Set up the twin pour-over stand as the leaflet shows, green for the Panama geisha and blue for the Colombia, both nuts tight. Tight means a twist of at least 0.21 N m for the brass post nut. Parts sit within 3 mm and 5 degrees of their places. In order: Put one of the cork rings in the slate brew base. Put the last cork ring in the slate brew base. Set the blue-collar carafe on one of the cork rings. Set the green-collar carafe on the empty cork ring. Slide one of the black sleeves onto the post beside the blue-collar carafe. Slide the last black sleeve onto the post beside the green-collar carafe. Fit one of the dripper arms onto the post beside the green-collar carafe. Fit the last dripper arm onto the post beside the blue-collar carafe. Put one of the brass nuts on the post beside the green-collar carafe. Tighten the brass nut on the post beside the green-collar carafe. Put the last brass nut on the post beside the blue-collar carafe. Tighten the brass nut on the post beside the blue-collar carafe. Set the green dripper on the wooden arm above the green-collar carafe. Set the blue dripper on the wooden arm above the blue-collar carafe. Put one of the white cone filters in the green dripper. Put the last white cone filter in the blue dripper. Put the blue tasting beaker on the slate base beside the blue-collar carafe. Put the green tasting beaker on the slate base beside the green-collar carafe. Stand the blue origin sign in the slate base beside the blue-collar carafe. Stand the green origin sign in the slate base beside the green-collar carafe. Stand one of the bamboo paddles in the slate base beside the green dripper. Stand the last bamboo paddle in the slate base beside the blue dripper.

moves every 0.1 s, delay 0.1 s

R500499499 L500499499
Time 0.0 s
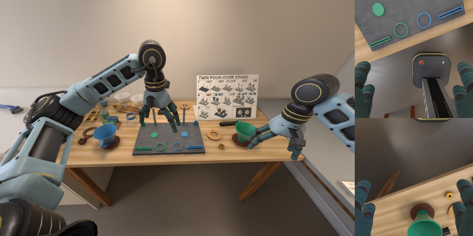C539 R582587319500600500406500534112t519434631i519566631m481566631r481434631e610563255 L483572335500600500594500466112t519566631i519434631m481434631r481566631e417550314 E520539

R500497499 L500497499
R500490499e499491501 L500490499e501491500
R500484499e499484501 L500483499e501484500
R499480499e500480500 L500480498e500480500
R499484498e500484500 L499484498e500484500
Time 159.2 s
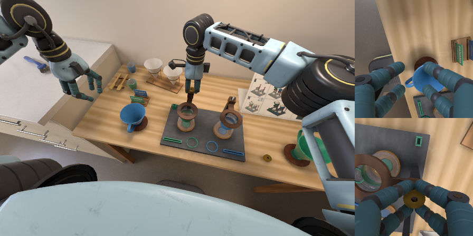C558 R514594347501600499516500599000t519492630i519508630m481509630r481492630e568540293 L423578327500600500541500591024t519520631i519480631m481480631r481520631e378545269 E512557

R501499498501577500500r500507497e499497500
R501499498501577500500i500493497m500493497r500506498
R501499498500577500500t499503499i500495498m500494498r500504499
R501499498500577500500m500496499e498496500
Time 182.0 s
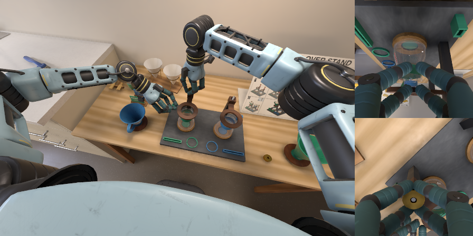C558 R514594347500600500554500416000t519492629i519506629m481507629r481493629e569544293 L493606333570569486520500598003t519510631i519490631m481490631r481510631e394550296 E512557

R501499498500556500500t500505498i500490496m500492497r500510496
R501499498500568500500
R501499499500574500500i500491496e499498499
R501499499500576500500i500492496
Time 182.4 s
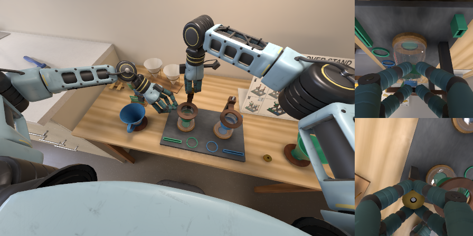C558 R514594347500600500503500400000t519492630i519505629m481507629r481494629e569543293 L493606333570569486520500598003t519510631i519490631m481490631r481510631e394550296 E512557

R501499499500577500500t499503499i500494497m500493497r500508497
R501499499500577500500i500495498m500494498r500506498
R501498499500577500500t499501500i500497498m500495498r500505498e498499500
R501499499500577500500i500497499m500496499r500504498
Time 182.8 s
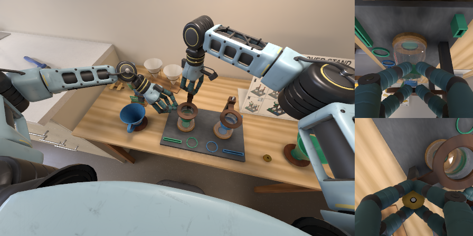C558 R514595347500600500429500430000t519494629i519505629m481507629r481494630e569543293 L493606333570569486520500598003t519510631i519490631m481490631r481510631e394550297 E512557

R501499498500577500500t500501500i500499499m500497499r500503499e500496499
R501499498500577500500t499500500m500498499r500502499
R501499498500577500500t500499501i500501500m500499500r500501500
R501499498500577500500m500500501r500500499
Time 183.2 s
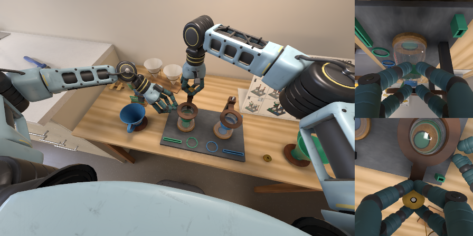C558 R514594347500600500401500515000t519493630i519506630m481508630r481493630e569542293 L493606333570569486520500598003t519510631i519490631m481490631r481510631e394550296 E512557

R501499498500577500500i500501500r500499500e498496500
R501499498500577500500t499499500
R501499498500577500500i500501501m500501500
R501499498500577500500i500501501r500499501
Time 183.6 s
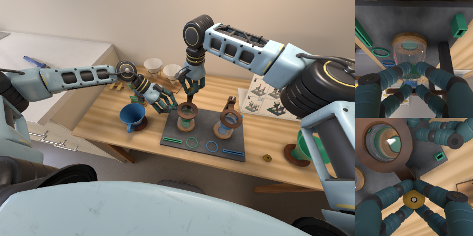C558 R514594347500600500436500577000t519492630i519507630m481509631r481493630e568541293 L493606333570570486520500598003t519510631i519490631m481490631r481510631e394550296 E512557

R501499498500577500500
R501499498501578500500e500498500
R501499499501578500500i500499500m500498499r500500501
R501499499501578500500
